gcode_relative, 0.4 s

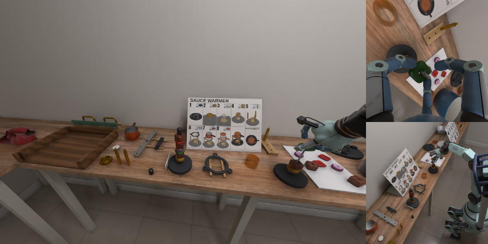R 484 -272 176, 59 -11 -80, 29 -90 34, 39, tips 0 -31 133, 21 12 131, -23 14 133. Base. Camera 100 210 478, 88 0 -47, 0 -100 0

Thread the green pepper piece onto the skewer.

G91 G1 X0.5 Y0.4 Z-50.6 A-5.7 B0.7 C0.0 S36.6
